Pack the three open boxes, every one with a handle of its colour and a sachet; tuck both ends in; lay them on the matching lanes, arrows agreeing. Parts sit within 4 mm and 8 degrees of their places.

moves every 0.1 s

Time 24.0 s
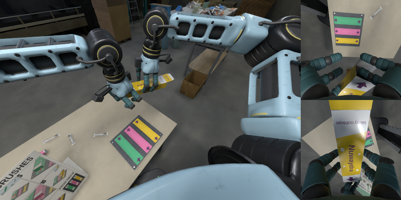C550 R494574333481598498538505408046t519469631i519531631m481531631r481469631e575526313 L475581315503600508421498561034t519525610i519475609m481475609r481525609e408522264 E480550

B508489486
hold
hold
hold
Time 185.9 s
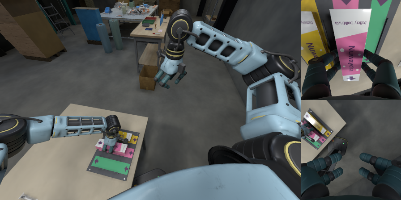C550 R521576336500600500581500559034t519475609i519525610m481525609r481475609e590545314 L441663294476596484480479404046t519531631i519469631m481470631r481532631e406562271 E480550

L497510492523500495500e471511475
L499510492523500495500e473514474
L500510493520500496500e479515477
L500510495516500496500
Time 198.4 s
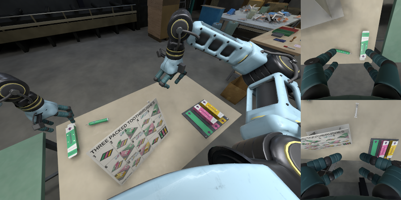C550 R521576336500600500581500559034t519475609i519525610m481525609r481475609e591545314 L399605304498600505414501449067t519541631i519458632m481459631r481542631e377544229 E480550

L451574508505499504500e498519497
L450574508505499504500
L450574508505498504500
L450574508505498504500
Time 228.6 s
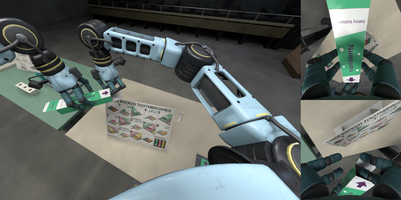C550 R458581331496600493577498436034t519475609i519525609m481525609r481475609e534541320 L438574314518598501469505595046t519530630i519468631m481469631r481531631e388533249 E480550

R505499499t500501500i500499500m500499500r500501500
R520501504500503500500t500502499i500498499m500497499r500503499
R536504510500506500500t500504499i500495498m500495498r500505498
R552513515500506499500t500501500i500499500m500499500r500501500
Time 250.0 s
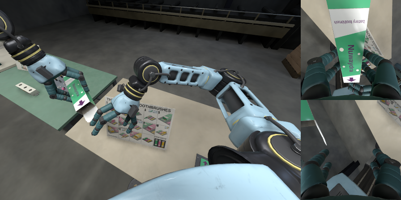C550 R469581288446573457567568531101t519441631i519559631m481559631r481442631e571562322 L432567317530595503578474557046t519530630i519468631m481469631r481531631e386538249 E480550

R498510505
R497505506
R495502507
R495500507
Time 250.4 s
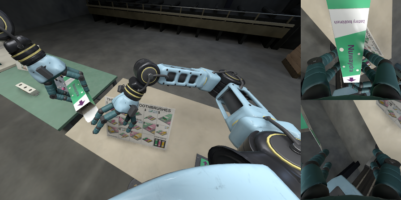C550 R467583290446573458567568530101t519441631i519559631m481559631r481442631e571564322 L432567317530595503578474557046t519530630i519468631m481469631r481531631e386538249 E480550

R495498506
R496497505
R496496504
R496496503t501499500
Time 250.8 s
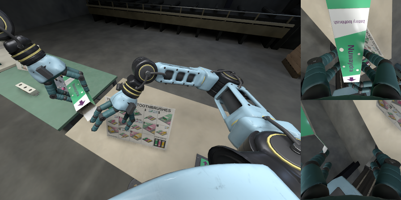C550 R466582292446573458567568531101t518442631i519559631m481559631r481442631e569564322 L432567317530595503578474557046t519530630i519468631m481469631r481532631e386538249 E480550

R496496503
R497496502500501500500
R498494498496506497500
R500491493492511494500
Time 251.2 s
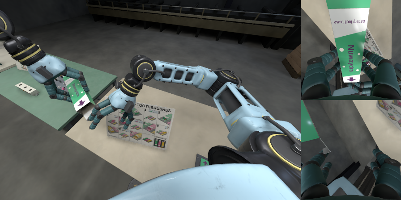C550 R465581292446573458569567528102t518441631i519559631m481559631r481442631e568563322 L432567317530595503578474557046t519530630i519468631m481469631r481531631e386538249 E480550

R500489489488516491500
R500488488487518490500
R500487487486519489500t501500500
R499487488486519489500
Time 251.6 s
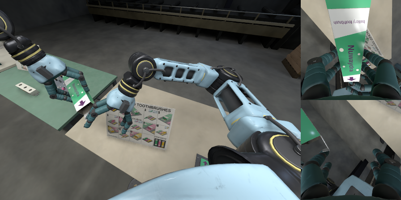C550 R465578289446573458578562506102t518441631i519559631m481559631r481442631e567560323 L432567317530595503578474557046t519530630i519468631m481469631r481532631e386538249 E480550

R498486488486519489500
R496486489486519489500
R495486490486519489500
R495486490485519489500
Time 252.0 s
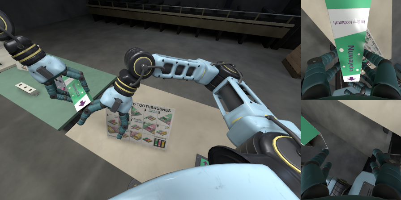C550 R463573286446573458584552482102t518441631i519559631m481559631r481442631e565557324 L432567317530595503578474557046t519530630i519468631m481469631r481532631e386538249 E480550

R494486491485519489500t501500500
R493487492485519489500
R492487493486519489500
R492488494487518489500t501500500
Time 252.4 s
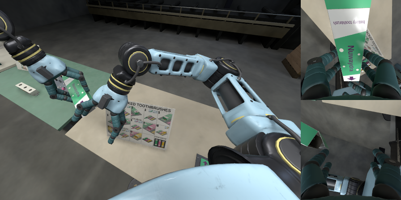C550 R461569284446573458583537458102t519441631i519559631m481559631r481442631e562553324 L432567317530595503578474557046t519530630i519468631m481469631r481532631e386538249 E480550

R494490495490514492500
R497494497
hold
hold
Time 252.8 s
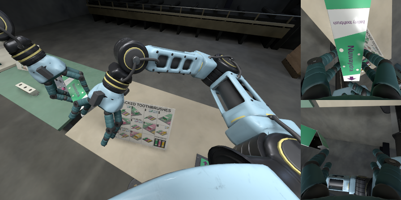C550 R460568283446573458580530448102t519441631i519559631m481559631r481442631e560551325 L432567317530595503578474557046t519530630i519468631m481470631r481532631e386538249 E480550

hold
hold
R497496499496506496500e496493500
R493493499492511493500e492488500
R491491500490513492500e490488500
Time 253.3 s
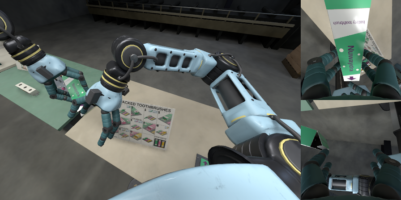C550 R458566283446573458578524442102t519441631i519559631m481559631r481442631e559549324 L432567317530595503578474557046t519530630i519468631m481469631r481532631e386538248 E480550

R491493501491512493500
R495497503497504498500
R499502505503496503500
R503505506509489507500
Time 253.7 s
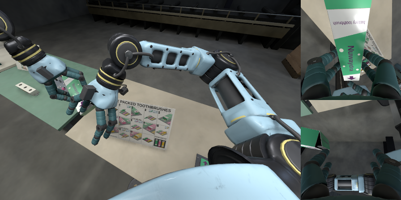C550 R457566284446573458576521439100t519443631i519559631m481559631r481442631e557548325 L432567317530595503578474557046t519530630i519468631m481469631r481532631e386538249 E480550

R506508508512484510500
R507509509514482511500
R507510509514481511500t500497499
R506510509515480511500t500496499
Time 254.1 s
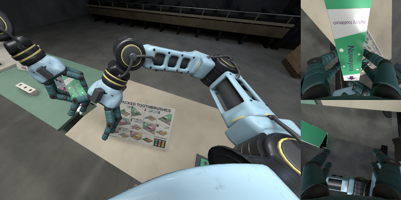C550 R458568287446573458583537458098t518444632i519559631m481559631r481442631e559551325 L432567317530595503578474557046t519530630i519468631m481469631r481532631e386538248 E480550

R506510509515480511500t501495499
R505509510515480512500t501495499
R504509511515481512500t501495499
R503508511515481511500t501496499
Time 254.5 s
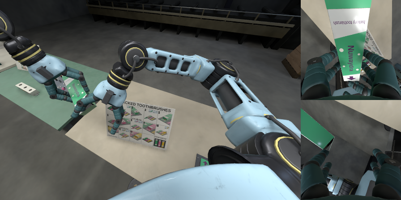C550 R459571290446573458583552482102t518440631i519559631m481559631r481442631e561555324 L432567317530595503578474557046t519530630i519468631m481469631r481531631e386538248 E480550

R503508510514482510500
R502502506510487507500
R502497501507492505500
R503496497508494506500
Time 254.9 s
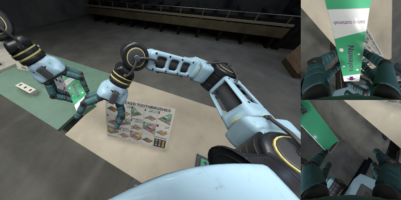C550 R460572292446573458580560500104t519438631i519559631m481559631r481442631e561557324 L432567316530595503578474557046t519530630i519468631m481469631r481531631e386538248 E480550

R505499495511493508500t501500500
R506504496513493509500t500502500
R506507498512493509500
R505509500511494508500t499502500
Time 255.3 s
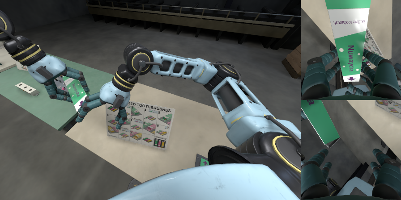C550 R461573292442573463574566513103t519440631i519559631m481559631r481442631e564557324 L432567316530595503578474557046t519530630i519468631m481469631r481531631e386538249 E480550

R504510501510495507500
R503510503509495506500
R501509504509495505500
R500508506508495505500
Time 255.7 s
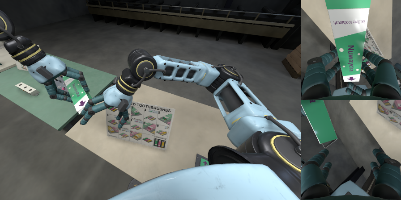C550 R461576293439572467569569524102t519441631i519559631m481559631r481442631e567559323 L432567317530595503578474557046t519530630i519468631m481469631r481531631e386538249 E480550

R499508506508495505500
R498506507
R496504507
R496502507
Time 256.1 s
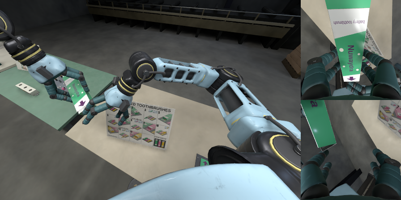C550 R460578295438572469565570530102t518441631i519559631m481559631r481442631e567560323 L432567317530595503578474557046t519530630i519468631m481469631r481531631e386538249 E480550

R495501506t500500501
R497500504 Li500514498m500514497r500486497
R500499501
R509498495t500501500
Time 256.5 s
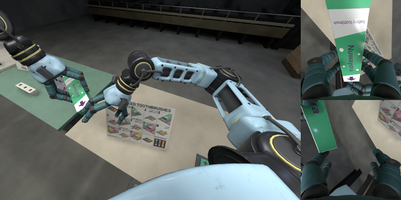C550 R460578297438572469565570530102t518441631i519559631m481559631r481442631e566561323 L432567317530595503578474557046t519530630i519468631m481469631r481531631e386538249 E480550

R517496489
R522496485
R522495485
R516497489
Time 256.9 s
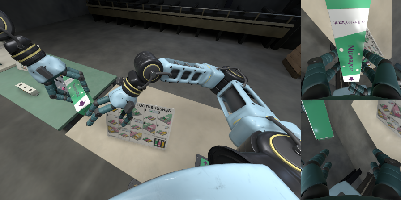C550 R465577293437572469565570530101t518442631i519559631m481559631r481442631e571560322 L432567316530595503578474557046t519530630i519468631m481469631r481531631e386538249 E480550

hold
hold
hold
hold
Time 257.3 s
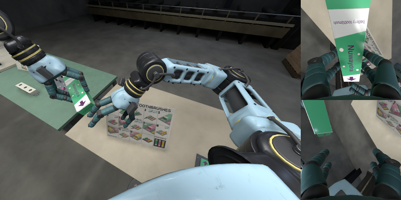C550 R467577292438572469565570530101t518442631i519559631m481559631r481442631e573560322 L432567317530595503578474557046t519530630i519468631m481469631r481531631e386538249 E480550

hold
R508487505499494505500 L504497493500502500500
R515475513497488510500 L507495488500504500500
R518467522494486515500 L510494484500505500500
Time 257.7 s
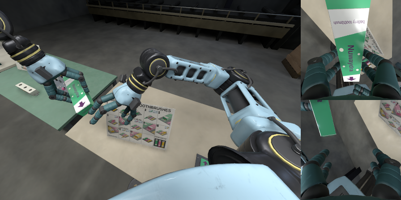C550 R469573294436568464560573533101t518442631i519559631m481559631r481442631e575561321 L433566315530595502579474555046t519530630i519468631m481469631r481531631e386538248 E480550

R517466528492487518500 L511494483500505500500
R512469533490492519500 L511494483499505500500
R506473538489497519500 L510494483499506500500
R499478540489502519500 L510493482499506500500
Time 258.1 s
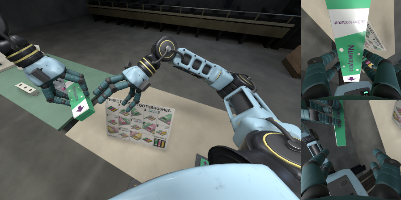C550 R472563304429551452542586530101t518442631i519559631m481559631r481442631e580565318 L436565310530595500582474551046t519530630i519468631m481469631r481531631e384537247 E480550

R493482541489504518500 L510493482500506500500
R487486540489506518500 L510493481500506500500
R483489538489506517500 L510494481499506499500
R480490538490506517500 L510494481499506499500
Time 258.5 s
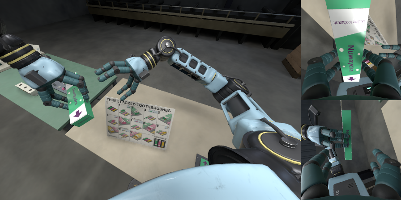C550 R468558316419531451526595517101t518442631i519559631m481559631r481442631e579571317 L439563305530595498585474546046t519530630i519468631m481469631r481531631e384537245 E480550

R479491538490506517500 L510494482499506499500
R477493536490507517500 L510493482499506500500
R475494534490507517500 L511493482499506500500
R471495530491507517500 L511493482500506500500
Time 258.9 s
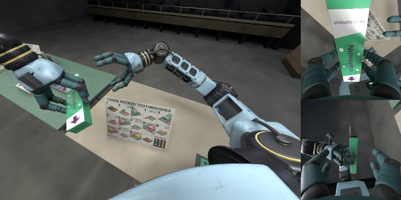C550 R460555328412512454510599506101t518442631i519559631m481559631r481442631e572577317 L442561299530595495588474541046t519530630i519468631m481469631r481531631e384537244 E480550

R467497527491507518500 L511494482500505500500
R463497524490506518500 L510494483500505499500
R460498520487506517500 L509495484499505499500
R457497513483505515500 L508495486499505499500
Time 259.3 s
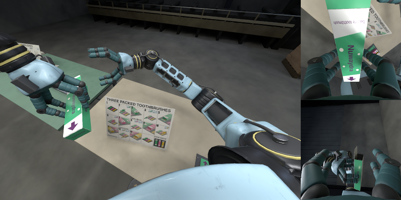C550 R449554336409490459492600494101t518442631i519559631m481559631r481442631e560583317 L445559295530595494590474536046t519530630i519468631m481469631r481531631e383536244 E480550

R456497506480504513500 L507496488
R462497500481503510500 L505496491500503500500
R471497497485502507500 L504497493
R482497497490501505500
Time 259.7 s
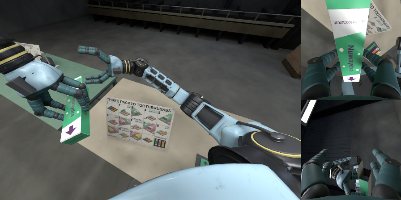C550 R438553337410474464481595477101t518442631i519559631m481559631r481442631e549588314 L447558292530595493591474533046t519530630i519468631m481469631r481531631e384536244 E480550

hold
hold
hold
hold
hold
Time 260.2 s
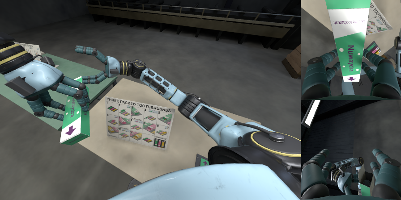C550 R436553337411471465479594473101t518442631i519559631m481559631r481442631e546589313 L447558292530595492591474533046t519530630i519468631m481469631r481531631e384536243 E480550

hold
hold
R502499498
L502499499
hold
R502499499
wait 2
R497492498499500499500
